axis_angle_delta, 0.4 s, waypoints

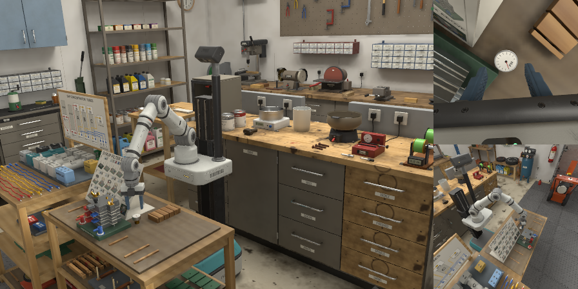R 593 203 103, -1 0 -100, -65 76 1, 56. Base. Camera 1620 1737 954, -70 -65 -29, -67 74 -5

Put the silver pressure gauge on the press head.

position: -0.1 0.1 -5.6; rotation: 0.53 -0.85 -0.06 0.2
base: 0.0 0.0 0.0
